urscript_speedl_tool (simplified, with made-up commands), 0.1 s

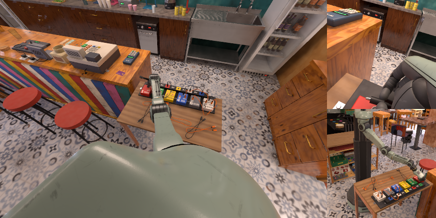R -142 755 777, -38 92 10, 25 -1 97, 0, tips 22 43 128, 25 68 130, 8 53 77, -13 50 69. Base. Head 38 57. Camera 817, 0 84 55, 100 0 0

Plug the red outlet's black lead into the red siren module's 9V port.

speedl(in_tool([0.018, 0.000, -0.055, 0.07, -0.66, -0.41]), a=5)
rq_move(255)
set_thumb([0.000, 0.000, 0.000])
set_index([0.000, 0.000, 0.000])
set_middle([0.000, 0.000, 0.000])
set_ring([0.000, 0.000, 0.000])
set_base([0.000, 0.000, 0.00])
set_head([0.00, 0.00])
